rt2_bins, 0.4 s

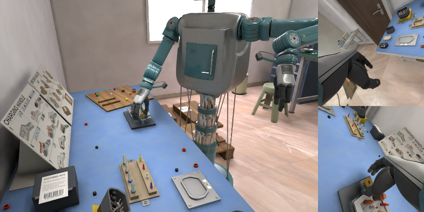R 504 -81 69, 0 0 -100, 100 9 0, 50, tips 13 13 124, 24 77 125, 6 78 126. L 379 499 247, 0 0 -100, -87 -50 0, 26, tips 15 -18 124, 15 -75 125, 7 -43 74. Base. Camera 1182 685 554, -67 -63 -39, -68 73 -2

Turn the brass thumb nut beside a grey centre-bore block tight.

0 125 125 128 128 128 128 130 128 130 128 128 128 128 128 128 128 128 128 128 128 128 128 185 128 128 128 128 128 128 128 128 128 128 128 128
